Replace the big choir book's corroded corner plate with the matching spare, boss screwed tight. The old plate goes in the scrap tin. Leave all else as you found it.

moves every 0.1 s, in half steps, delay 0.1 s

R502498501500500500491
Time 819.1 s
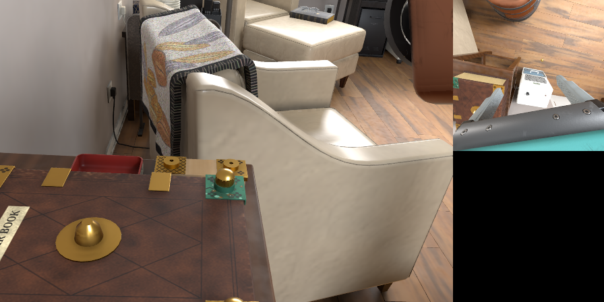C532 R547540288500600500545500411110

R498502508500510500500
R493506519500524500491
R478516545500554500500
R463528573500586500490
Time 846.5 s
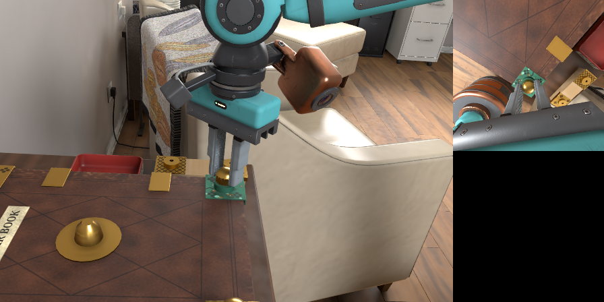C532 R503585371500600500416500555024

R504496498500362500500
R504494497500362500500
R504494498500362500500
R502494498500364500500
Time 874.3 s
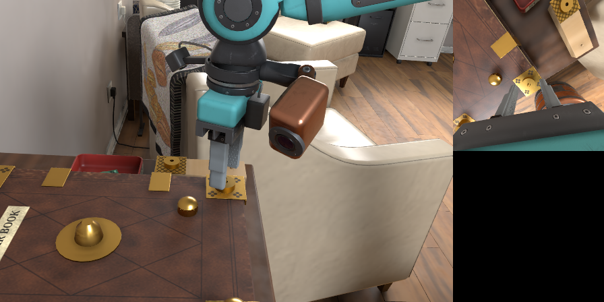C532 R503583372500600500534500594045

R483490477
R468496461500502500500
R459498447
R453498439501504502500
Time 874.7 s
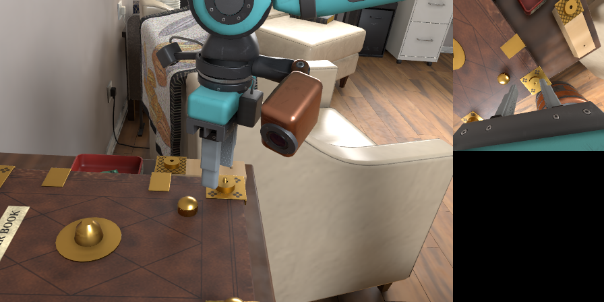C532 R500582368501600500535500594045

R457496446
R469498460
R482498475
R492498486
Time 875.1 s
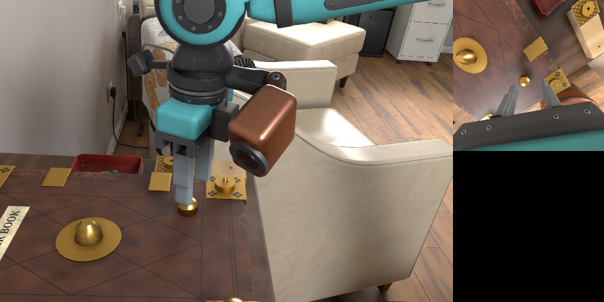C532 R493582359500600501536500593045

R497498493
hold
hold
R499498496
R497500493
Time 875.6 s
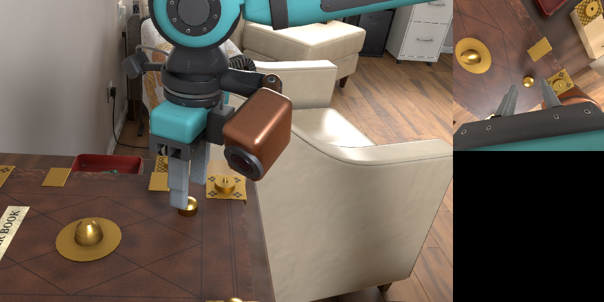C532 R492582358500600500536500593045

R497512493
R500524494
R501528497
R502526499
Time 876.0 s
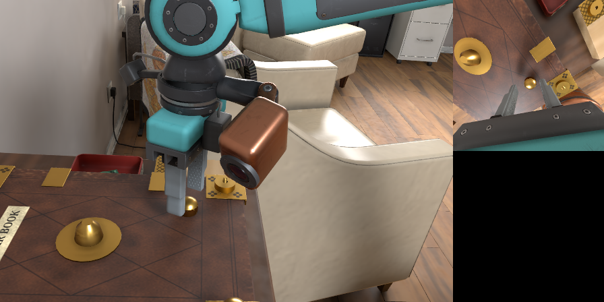C532 R491585357500600500536500593045

R502516499
R504510499
hold
hold
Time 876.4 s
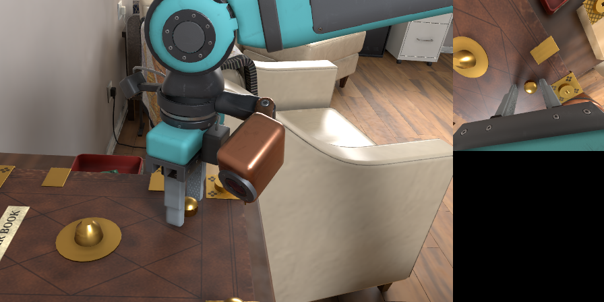C532 R491588357500600500536500593045

hold
R502496499500500500460
R502498499500500500460
R502498499500500500467
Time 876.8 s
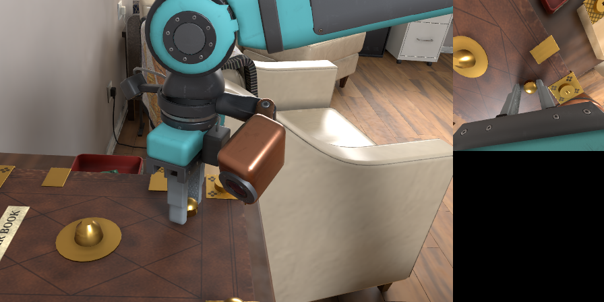C532 R491588357500600500536500593025

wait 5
R503484501
R503470501
R507458508
R517456515500496500500
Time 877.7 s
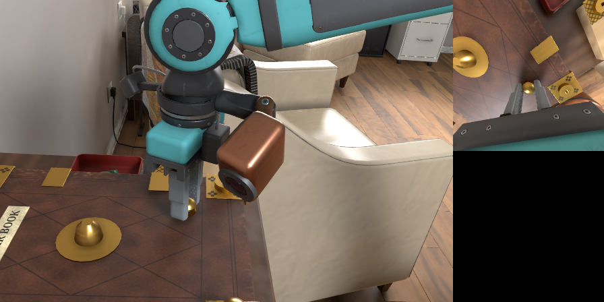C532 R491587357500600500536500593024

R532468533500494500500
R544480547500490500500
R554492559500488500500
R554496561500488500500
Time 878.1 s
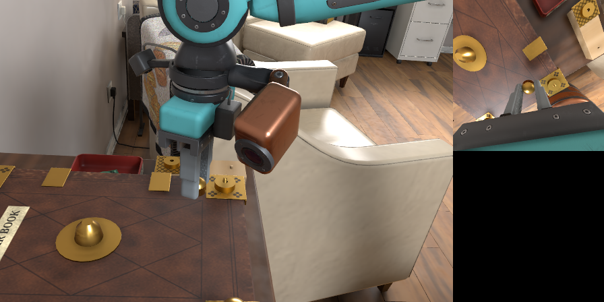C532 R495582362500600500534500594024

R544502549500490500500
R531506532
R519506515502496499500
R510504507
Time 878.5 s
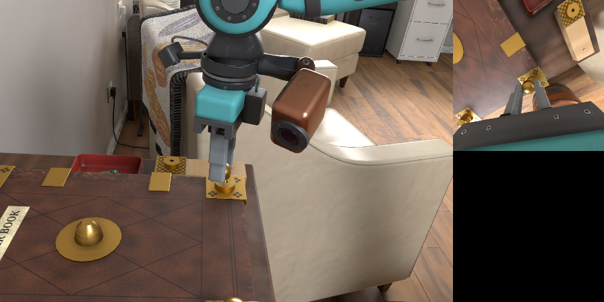C532 R502582370500600500528500596024

R506500505
hold
hold
hold
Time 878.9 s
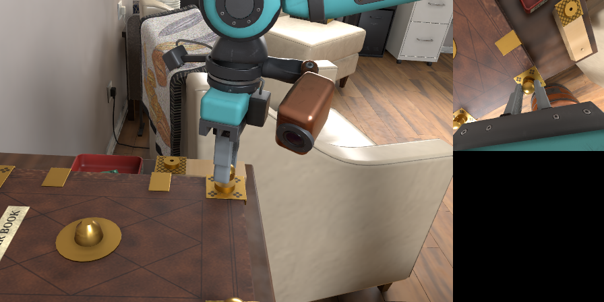C532 R503583371500600500527500596024

R502498499
R502500499
R504502499
R504504499
R504506499
R502504499
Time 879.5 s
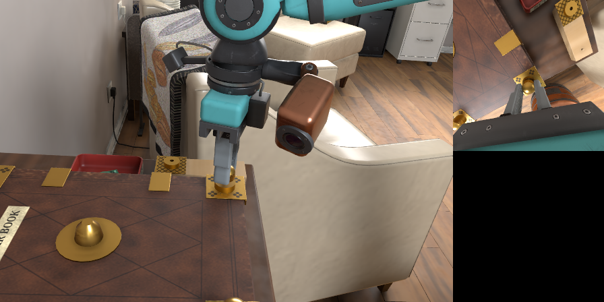C532 R503584371500600500527500596024

R502502499
hold
hold
R502500499500542500500
R502500499500586500500
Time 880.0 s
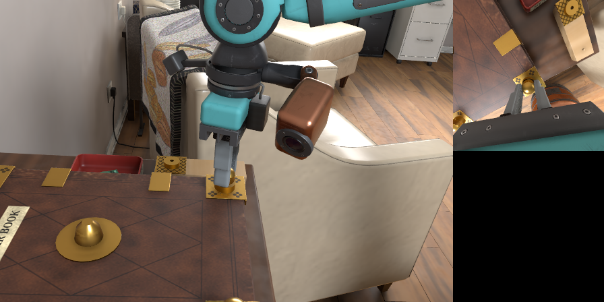C532 R503585371500600500527500596024

R502500499500624500500
R502500499500636500500
R502500499500638500500
R501500499500640500500
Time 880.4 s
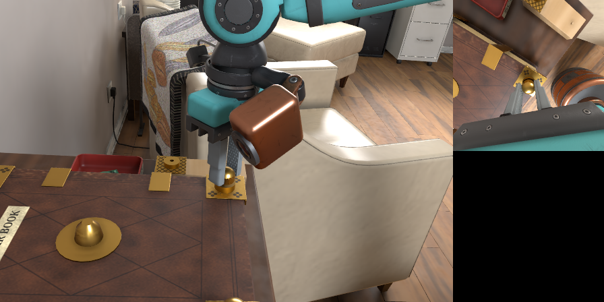C532 R503585371500600500574500567024

R501500498500640500500
R501500498499640502500
R502500498502638502500
R502500498502638502500
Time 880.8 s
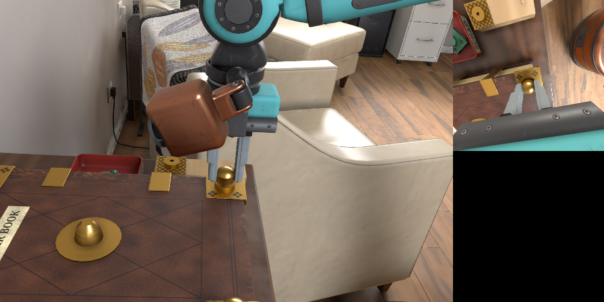C532 R503585372501600500600499494024

R501500498501638502500
R502500499501640502500
R500500500501640502500
R500500500501640501500
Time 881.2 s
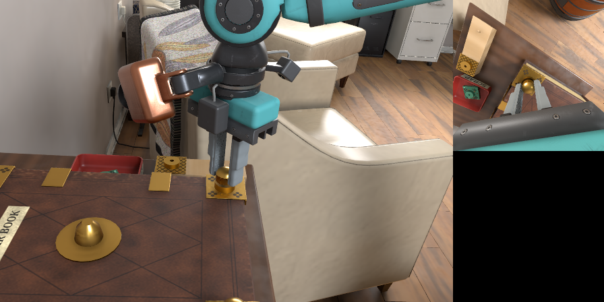C532 R504585371500600500567500425024

R500500500502638501500
R500500500502638501500
R500500500502638500500
R500500500502640500500
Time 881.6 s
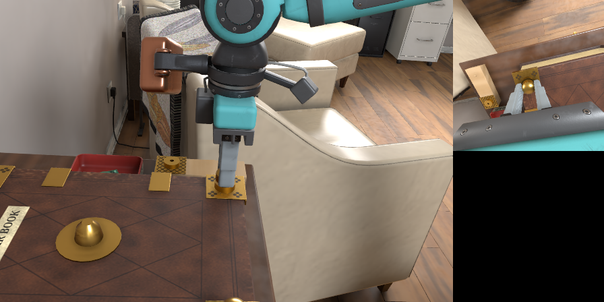C532 R504585371500600500494500400024

R500500500502640500500
R500500500502640499500
R500500500502638499500
R500500500501638499500
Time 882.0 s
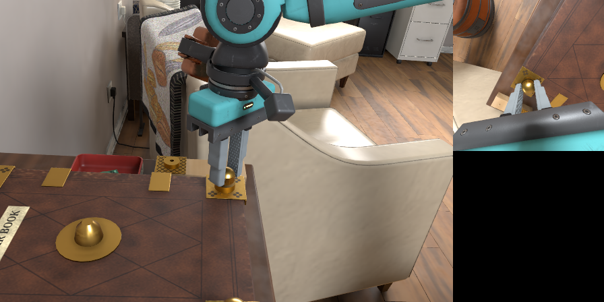C532 R503585371500600499425500434024

R500500500501638498500
R500500500501640498500
R500500500500640500500
R502500500500640500500
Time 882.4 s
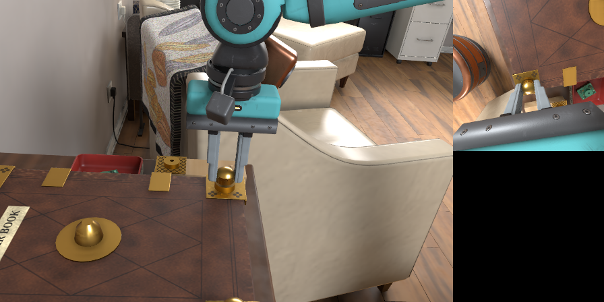C532 R503585371500600500400500507024

R502500499500638500500
R503500501500638500500
R503500500500638500500
R502498501500632500500
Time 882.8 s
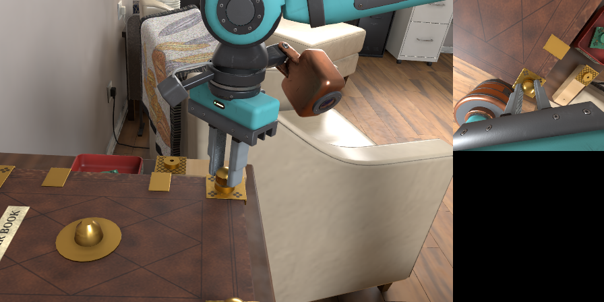C532 R503585371500600500434500575024

R502498501500596500500
hold
R502498500500518500500
hold
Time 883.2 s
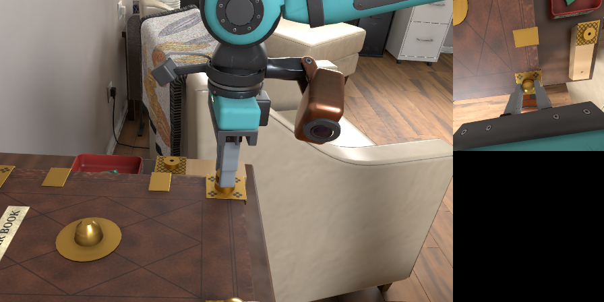C532 R503585371500600500488500599024

hold
hold
R502500500500500500510
hold
hold
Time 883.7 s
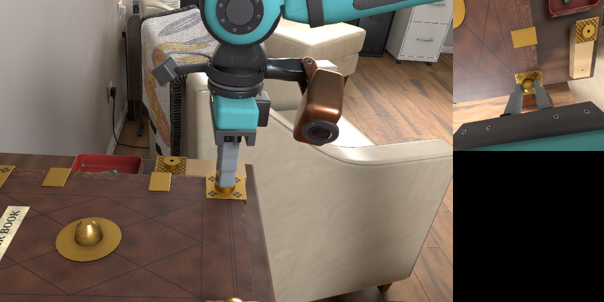C532 R503585371500600500490500600030

R502496498
R502496498500478500500
R502496498500436500500
R502496498500396500500
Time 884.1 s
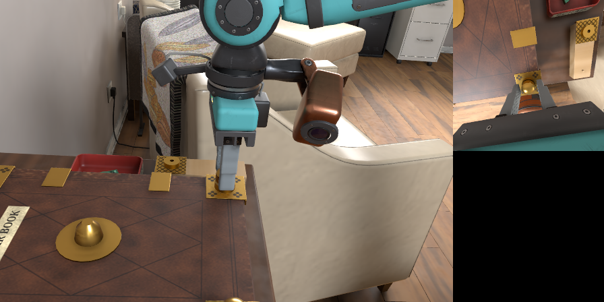C532 R503585371500600500488500599034

R502496498500372500500
R503496499500364500500
R503496499500362500500
R503498500500362500500
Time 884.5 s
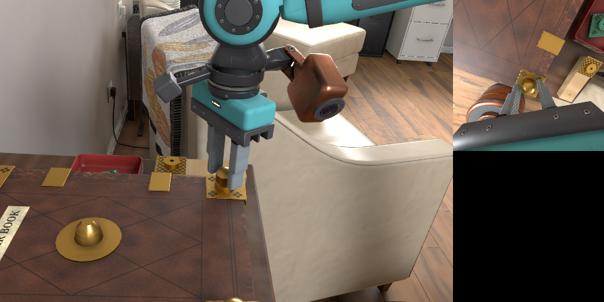C532 R503585371500600500431500573034

R503496500501362502500
R502498499501364502500
R502496500500364502500
R502496498500364500500
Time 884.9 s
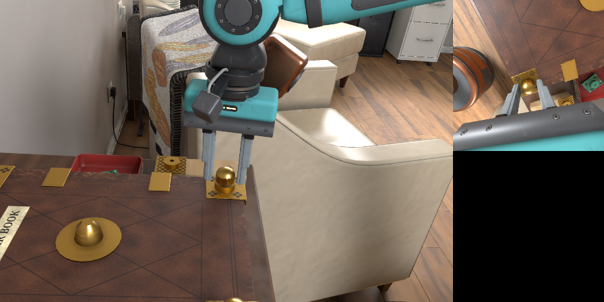C532 R503585371500600500400500502034

R502496498500362500500
R503496499500362500500
R503498499499362502500
R503498500499364501500
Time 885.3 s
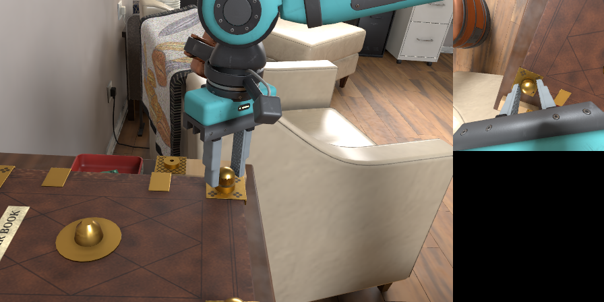C532 R503585371501600500428500431034

R503498501499364503500
R504496500501364502500
R504496499500362502500
R504496500500362500500
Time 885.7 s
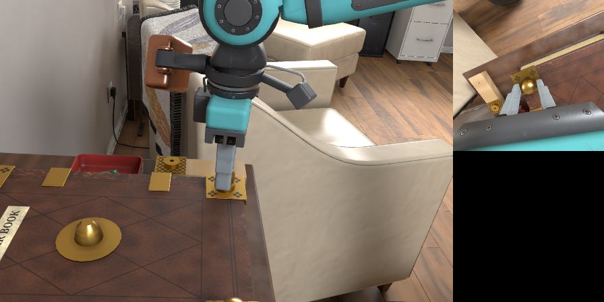C532 R503585371500600500497500400034

R502496498500362500500
R503496499500364500500
R501496498500364500500
R503496500499364499500
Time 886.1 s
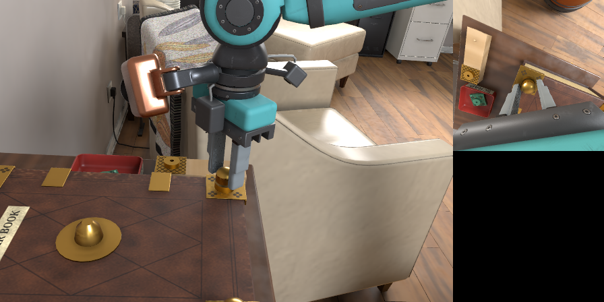C532 R503585371500600500569500428034

R503498501499362498500
R503498501497362499500
R502498500498364500500
R502496500500364500500
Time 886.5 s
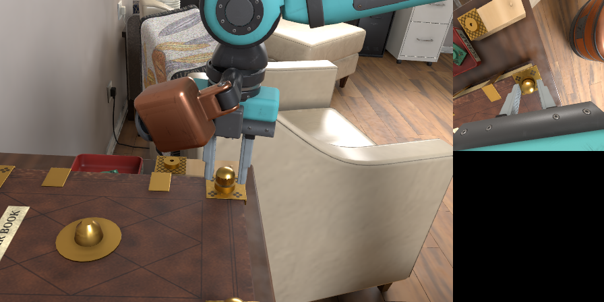C532 R504585371500600500600500498034

R502496498500364500500
R503496499500386500500
R501496498500428500500
R501498499500468500500
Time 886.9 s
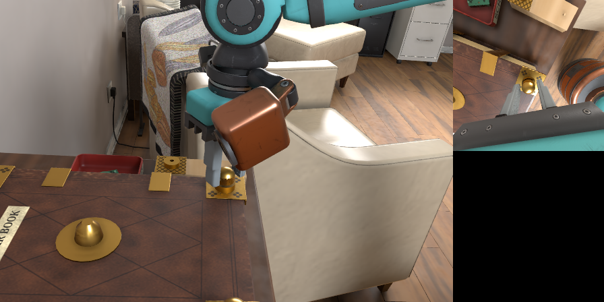C532 R503585371500600500574500568034

hold
R503498500500500500466
hold
hold
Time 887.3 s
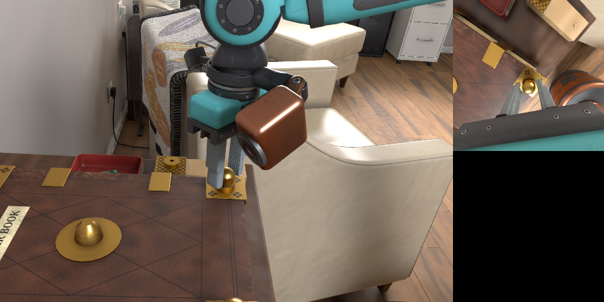C532 R503585371500600500563500577025

R503496500500500500500
R503496500500524500500
R502496499500564500500
R502496499500606500500
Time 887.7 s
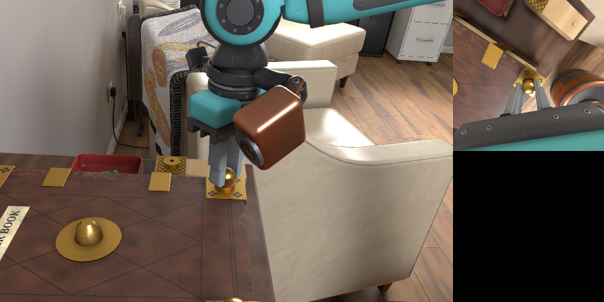C532 R503585371500600500568500573024

R501496499500628500500
R503496499500636500500
R503496499500636500500
R502496500500636500500
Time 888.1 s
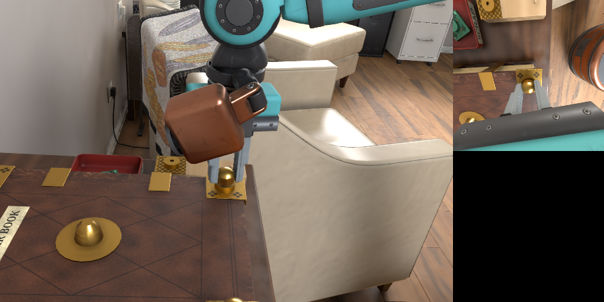C532 R503585371500600500599500512024

R502496500500636500500
R502496500500638500500
R502496499500638500500
R502496499500638500500
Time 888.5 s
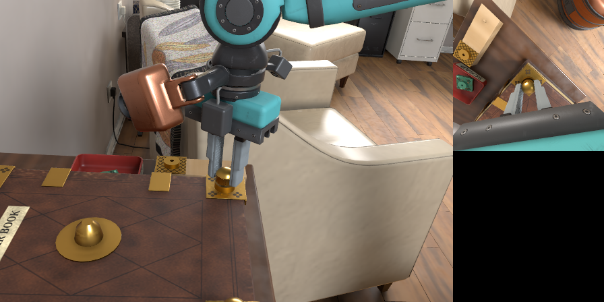C532 R503585371500600500579500438024

R503496500500636500500
R503496499500636500500
R503496499500636500500
R502496498500638500500
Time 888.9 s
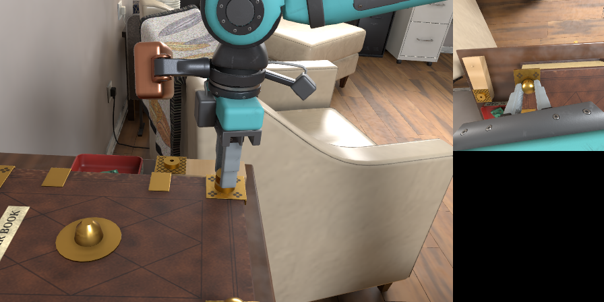C532 R503585371500600500512500401024

R502496500500638500500
R502496500500638500500
R502496499500638500500
R502496499500636500500
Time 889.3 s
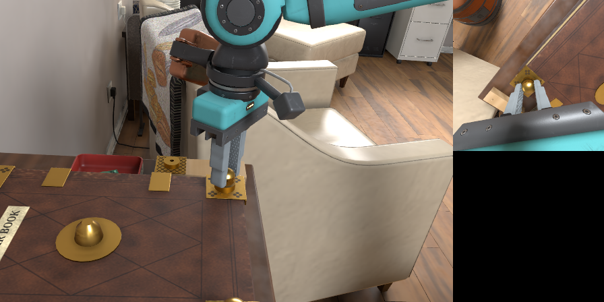C532 R503585371500600500438500422024

R503496500500636500500
R503496499500636500500
R503496499500638500500
R502496498500638500500
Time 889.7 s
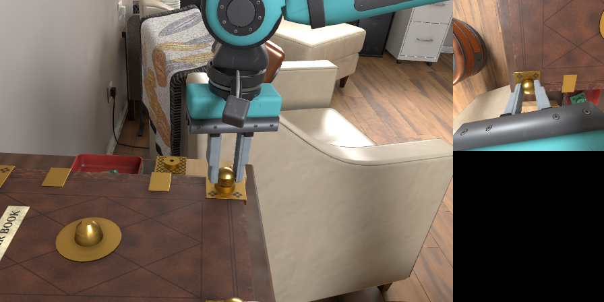C532 R503585371499600500401500488024

R502496500500638500500
R502496500500638500500
R502496499500636500500
R502496499500636500500
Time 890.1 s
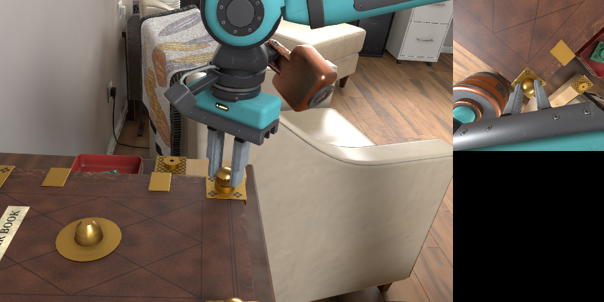C532 R503585371500600500422500562024

R503496500500636500500
R503496499500614500500
R503496499500572500500
R502496499500532500500
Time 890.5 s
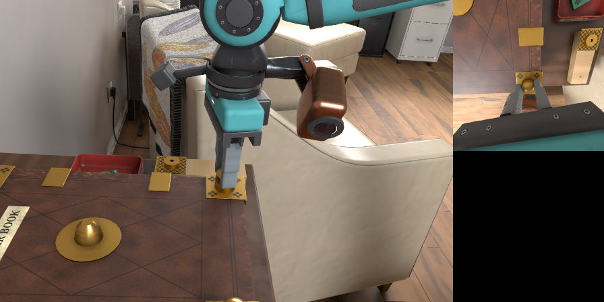C532 R503585371500600500482500598024

hold
hold
hold
R502496500500500500510
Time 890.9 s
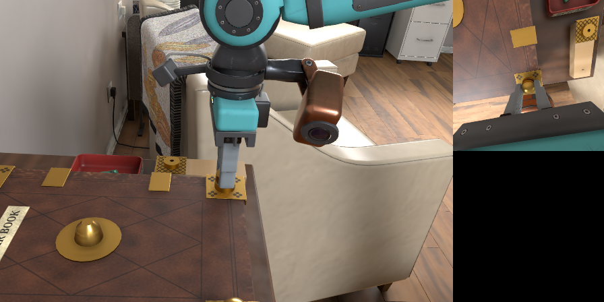C532 R503585371500600500490500600024

hold
hold
hold
R502498498500492500500
R502498498500456500500
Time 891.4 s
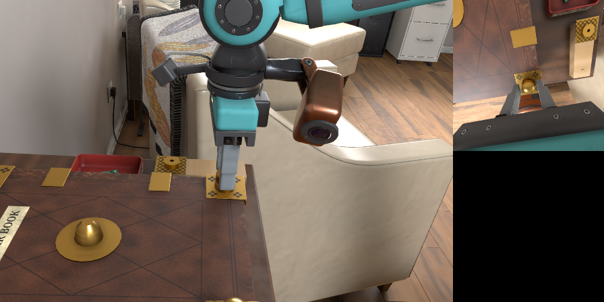C532 R503585371500600500490500600034

R502496498500414500500
R502496500500382502500
R502496501499368502500
R503498499500364500500
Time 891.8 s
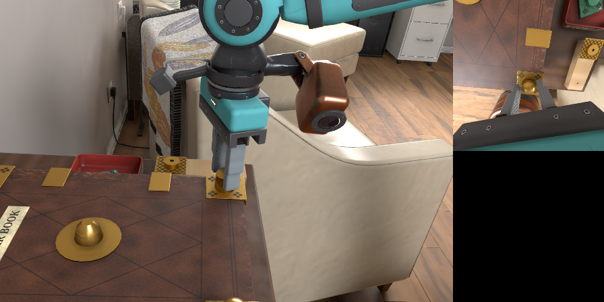C532 R503585371500600500455500589034

R503498500500362500500
R503498497500362500500
R502496499500362500500
R504496499500364500500
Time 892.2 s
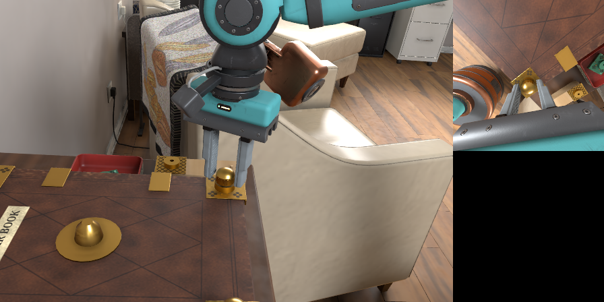C532 R503585371500600500405500531034

R502496500500364502500
R502498500500364502500
R502496501499362502500
R503496499502362501500
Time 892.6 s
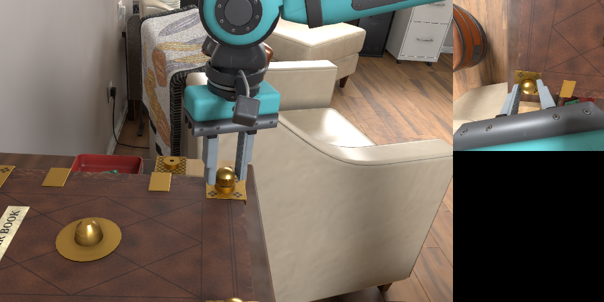C532 R503585371500600500411500455034

R503496500502362501500
R503498497500364500500
R502498499500364500500
R502498499498364501500
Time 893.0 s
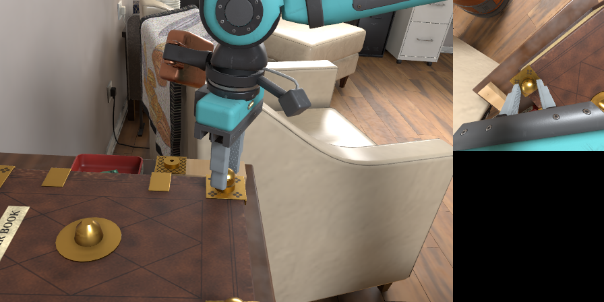C532 R503585371500600500469500405034

R502496500498362500500
R504496500498362500500
R502496499499362502500
R503498499499364502500
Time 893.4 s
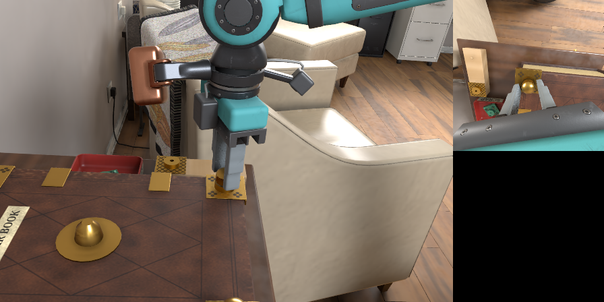C532 R503585371501600500545500411034

R503496500499364502500
R503496500500364500500
R502496499500362500500
R502498499500362500500
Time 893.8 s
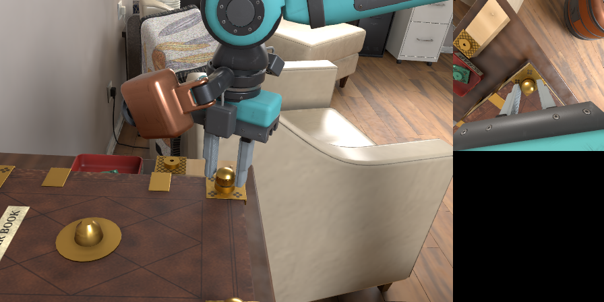C532 R503585371500600500595500469034

R502498500500362500500
R502498500500364498500
R502496499501372498500
R503496499501408498500
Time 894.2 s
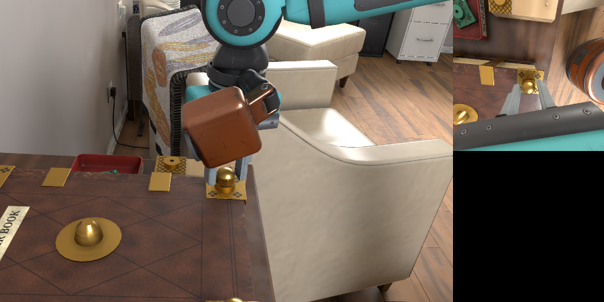C532 R503585371499600500589500545034

R503496500500448500500
hold
R502498499500496500466
R502498499
